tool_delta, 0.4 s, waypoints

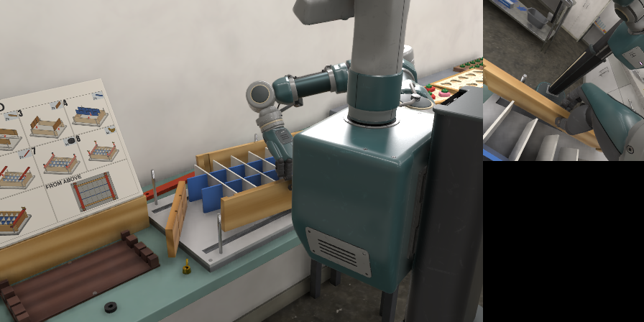R 106 576 1074, 0 100 -1, 55 -1 -84, 11, tips 15 33 125, 22 58 126, 4 59 125, -10 40 66, -22 39 60. Base. Camera 660, -1 43 90, 100 3 0

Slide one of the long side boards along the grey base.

R453506499500500490489t501521492i499489496m501491495r500500500l501500500 B500500500
